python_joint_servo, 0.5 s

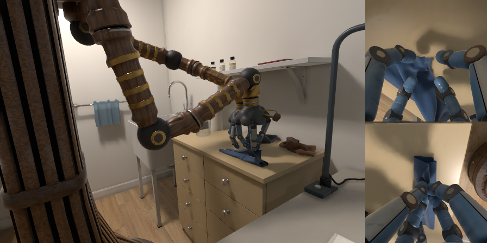R joints -15 10 22 109 -1 -110 -142, 620 -277 230, 14 3 -99, -69 72 -7, 5, tips 0 -9 183, 8 3 179, 1 16 180, -10 2 184. L joints -2 74 -110 59 86 -65 -110, 703 -135 189, 0 0 -100, 100 9 0, 53, tips 0 36 179, 37 0 179, 0 -37 179, -37 0 179. Torso joints 464. Base. Camera 0 -781 494, 48 86 -18, 86 -50 -7
right.servo_j([-0.259, 0.179, 0.391, 1.895, -0.018, -1.925, -2.473])
right.gripper.move(0.005)
right.move_thumb(0.000, -0.009, 0.183)
right.move_index(0.008, 0.003, 0.179)
right.move_middle(0.001, 0.016, 0.180)
right.move_ring(-0.010, 0.002, 0.184)
left.servo_j([-0.037, 1.298, -1.928, 1.035, 1.505, -1.127, -1.913])
left.gripper.move(0.053)
left.move_thumb(0.000, 0.036, 0.179)
left.move_index(0.037, 0.000, 0.179)
left.move_middle(0.000, -0.037, 0.179)
left.move_ring(-0.037, 0.000, 0.179)
torso.move(0.464)
base.move(0.000, 0.000, 0.000)

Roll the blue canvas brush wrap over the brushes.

right.gripper.move(0.000)
right.move_thumb(0.000, 0.007, 0.176)
right.move_index(-0.004, 0.000, 0.172)
right.move_middle(0.000, 0.002, 0.173)
right.move_ring(0.011, 0.000, 0.175)
left.servo_j([-0.062, 1.258, -1.926, 0.973, 1.492, -1.108, -2.033])
left.gripper.move(0.054)
left.move_middle(0.000, -0.036, 0.179)
